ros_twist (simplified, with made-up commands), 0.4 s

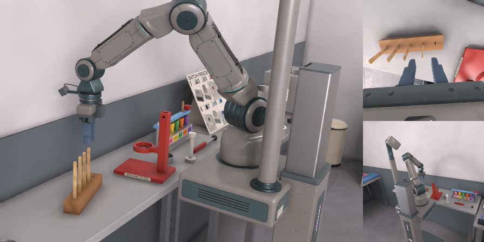R 475 256 187, 1 -1 -100, 36 -93 1, 30. Base. Camera -437 1356 701, 45 -84 -30, -87 -49 7

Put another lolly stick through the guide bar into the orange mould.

twist: {linear: {x: -0.001, y: 0.001, z: -0.008}, angular: {x: 0.00, y: 0.00, z: 0.00}}
gripper: {position: 0.030}
cmd_vel: {linear: {x: 0.000, y: 0.000}, angular: {z: 0.000}}
